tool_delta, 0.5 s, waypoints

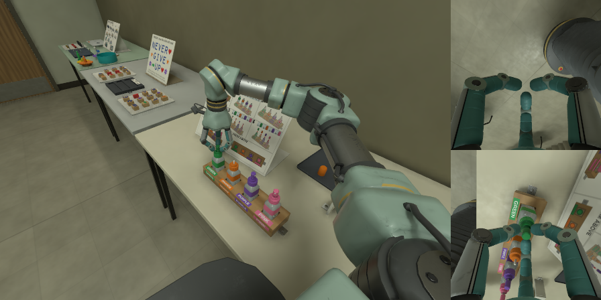R -26 428 533, -1 100 0, 89 1 45, 20, tips 0 -18 146, 15 9 145, -16 9 146. L -438 365 84, 0 100 0, 94 0 35, 15, tips 0 16 132, 14 -8 132, -14 -8 132. Base. Camera 571, 0 64 77, 100 0 0

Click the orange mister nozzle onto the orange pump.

R419540448500500492506t500498501i503502502m498501501 L500500500500500500501t500500500i500500500m500500500
